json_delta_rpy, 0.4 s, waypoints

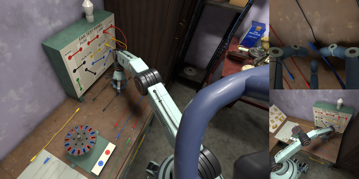R 506 -319 39, -16 31 -94, 43 -83 -35, 26, tips 0 -22 133, 18 11 133, -18 11 133. Base. Camera 140 236 852, 26 -58 -77, -88 -46 5

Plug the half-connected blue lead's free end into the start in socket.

{"arm": {"position": {"x": -6.6, "y": 12.8, "z": -28.1}, "rotation": {"roll": 0.0, "pitch": 0.0, "yaw": -5.2}, "index": {"index_x": 0.1, "index_y": 0.0, "index_z": -0.1}, "middle": {"middle_x": 0.0, "middle_y": 0.1, "middle_z": -0.1}}}
